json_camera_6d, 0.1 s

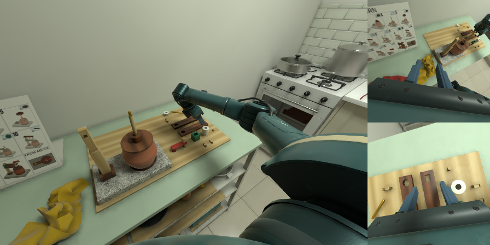R 78 -16 752, 42 52 75, 54 52 -66, 54. L -434 53 142, 4 12 99, 100 4 -4, 36. Base. Head -32 39. Camera 520, 0 -78 -63
{"right": {"position": [0.078, -0.016, 0.752], "rotation": [0.732, -0.679, 0.058, 0.537, 0.522, -0.662], "gripper": 0.054}, "left": {"position": [-0.434, 0.053, 0.142], "rotation": [0.041, -0.993, 0.115, 0.999, 0.037, -0.040], "gripper": 0.036}, "base": [0.000, 0.000, 0.000], "head": [-0.565, 0.676]}

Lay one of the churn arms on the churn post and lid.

{"right": {"position": [0.089, -0.004, 0.770], "rotation": [0.732, -0.679, 0.057, 0.537, 0.523, -0.661], "gripper": 0.054}, "left": {"position": [-0.433, 0.053, 0.142], "rotation": [0.041, -0.993, 0.115, 0.999, 0.036, -0.040], "gripper": 0.036}, "base": [0.000, 0.000, 0.000], "head": [-0.564, 0.676]}
